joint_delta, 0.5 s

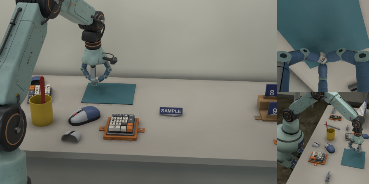R joints 14 31 80 4 53 -139, 560 -136 840, 8 -1 -100, -55 83 -5, 17, tips 0 -16 132, 14 8 132, -14 8 132. Torso joints 145. Base. Camera -994 -470 1592, 89 10 -45, 11 -99 0

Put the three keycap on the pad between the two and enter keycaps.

R561316801577212900498t500500500i499499499m501499499 B500500500
